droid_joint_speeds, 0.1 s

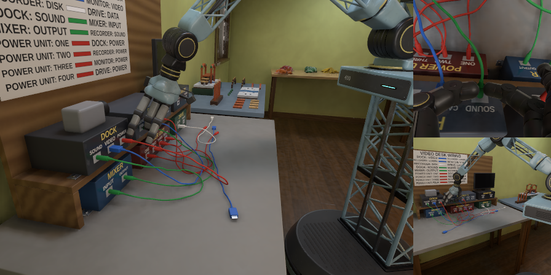R joints 0 53 10 84 -30 26 -44, 924 72 150, 35 -5 -94, 26 96 5, 5, tips 0 -17 159, 30 95 176, 0 12 163, -30 94 176. Torso joints 583. Camera 847 884 421, -12 -93 -35, -99 12 2

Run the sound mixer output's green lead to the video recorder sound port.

[0.00, 0.00, 0.00, 0.00, 0.00, 0.00, 0.00, 0.94, 0.000, -0.016, -0.001, 0.000, 0.000, 0.000, 0.000, 0.021, -0.001, 0.000, 0.016, -0.013, 0.000]
